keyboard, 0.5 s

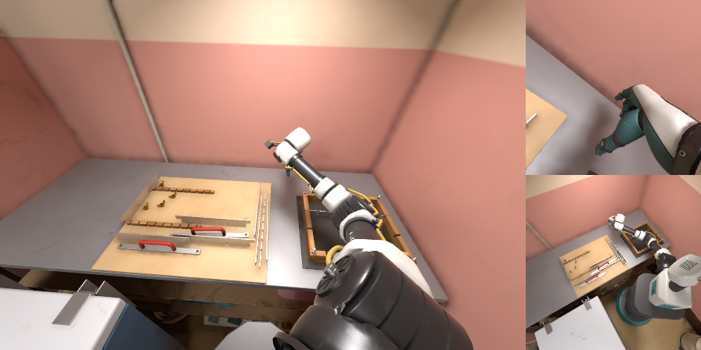R 122 515 695, 3 100 4, 1 -4 100, 68, tips 15 -10 124, 15 103 125, 6 43 74, -10 40 66, -22 39 59. Base. Head -45 38. Camera 630, 1 64 77, 100 -2 0

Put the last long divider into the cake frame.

> a30 s20 q19 j1 x32 thumb 0 15 0 index 0 -18 0
